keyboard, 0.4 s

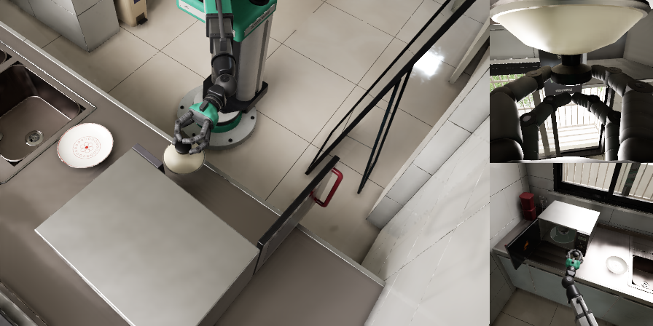R -109 1028 682, -49 9 -87, 87 0 -49, 43, tips 18 -29 146, 18 30 146, -18 7 141, -18 -8 141. Camera 1210, 6 85 52, 100 -7 0

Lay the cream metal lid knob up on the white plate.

> a83 f3 w39 i1 e2 x15
